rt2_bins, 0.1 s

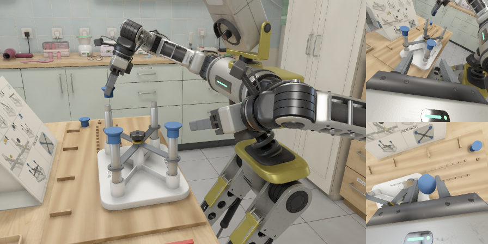R 442 -199 233, 42 -4 -91, -8 -100 0, 41. L 267 279 274, 34 -85 -40, -93 -38 0, 68. Base. Camera 507 854 507, -28 -89 -35, -96 30 2

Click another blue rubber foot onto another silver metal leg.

0 130 143 131 128 128 134 164 128 128 128 128 128 128 98 128 128 128
